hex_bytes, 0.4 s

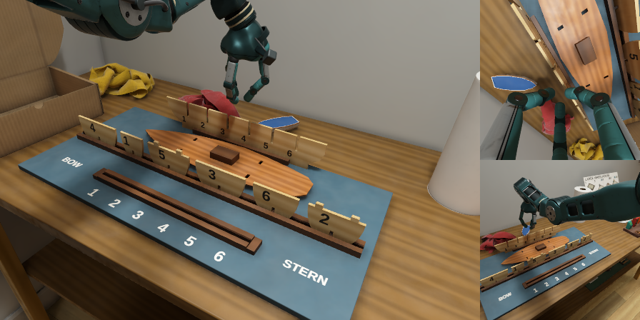R 8 309 711, -7 100 5, -100 -7 0, 20, tips 0 -18 152, 16 9 152, -16 9 153. Camera 452, 2 56 82, 100 -3 0

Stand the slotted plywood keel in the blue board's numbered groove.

80E7E9936800800800DDB800800800800800800800800800
